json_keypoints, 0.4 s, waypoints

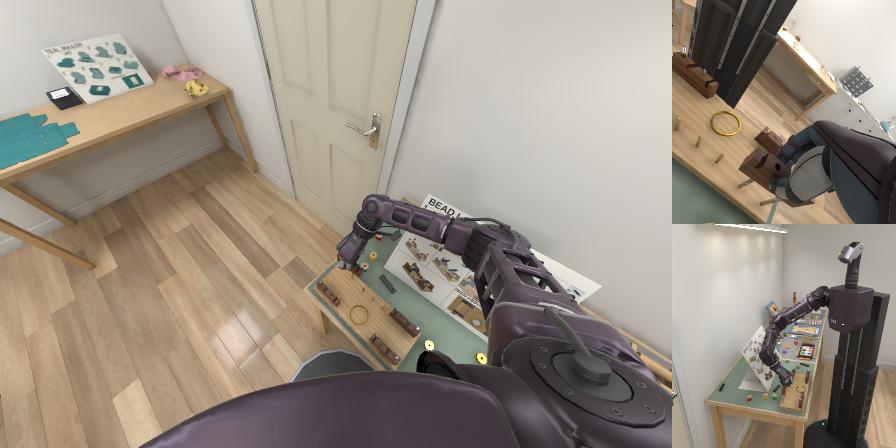R 401 -99 128, 0 0 -100, -60 80 0, 13, tips 12 25 104, 20 50 106, 5 52 105, -8 35 47, -18 35 43. Base. Head -8 55. Camera 123 -12 749, 57 -8 -82, -14 -99 0
{"arm": {"points": [401.5, -98.7, 247.8, 411.3, -111.7, 127.8, 391.5, -85.4, 127.9], "thumb": [11.9, 25.4, 104.3], "index": [20.0, 50.3, 105.6], "middle": [4.8, 51.6, 104.7], "ring": [-8.4, 34.9, 47.3], "little": [-18.2, 34.7, 43.1]}, "base": [0.0, 0.0, 0.000], "head": [-0.141, 0.959]}

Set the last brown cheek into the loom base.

{"arm": {"points": [402.1, -100.3, 241.7, 406.4, -108.3, 121.7, 395.3, -91.6, 121.8], "thumb": [14.3, 43.7, 98.3], "index": [18.1, 39.5, 101.5], "middle": [4.5, 44.1, 101.7], "ring": [-8.7, 34.7, 47.4], "little": [-17.9, 34.7, 43.0]}, "base": [0.1, 0.2, 0.000], "head": [-0.143, 0.958]}
